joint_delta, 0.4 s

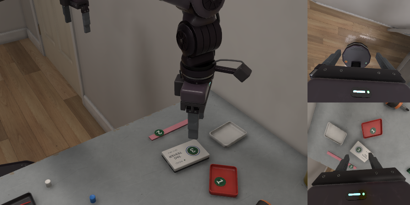R joints 61 92 -85 76 -65 5 135, 329 -650 102, 2 -4 -100, -87 -50 0, 60. L joints 11 -8 -29 96 -4 -109 34, 443 -4 98, 0 0 -100, 0 -100 0, 110. Torso joints 797. Camera -122 -988 575, 55 58 -60, 72 -69 0

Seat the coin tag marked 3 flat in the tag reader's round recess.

done
